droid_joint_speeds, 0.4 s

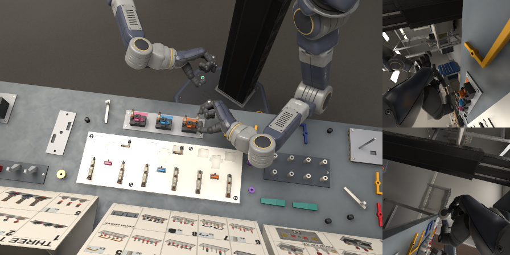R joints 52 46 -98 106 113 -77 -150, 247 36 93, 1 88 -47, -100 3 4, 19, tips 16 23 107, 17 71 108, 6 44 74, -10 40 66, -21 39 60. L joints 69 23 -69 99 92 -101 -149, 372 75 76, 43 -77 -47, 87 50 -2, 12, tips 17 -28 107, 18 -65 108, 6 -45 63, -10 -43 56, -22 -42 51. Torso joints 596. Base. Camera 705 274 1006, -30 -19 -93, -60 80 2

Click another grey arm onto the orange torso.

[0.00, 0.00, 0.00, 0.00, 0.00, 0.00, 0.00, 0.80, 0.000, 0.000, 0.000, 0.000, 0.000, 0.000, 0.000, 0.000, 0.000, 0.000, 0.000, 0.000, 0.000, 0.000, 0.000, 0.03, -0.08, -0.04, -0.11, -0.10, 0.00, -0.16, 1.00, 0.000, 0.000, 0.000, 0.000, 0.000, 0.000, 0.000, 0.000, 0.000, 0.000, 0.000, 0.000, 0.000, 0.000, 0.000, 0.000, 0.000, 0.000, 0.000]
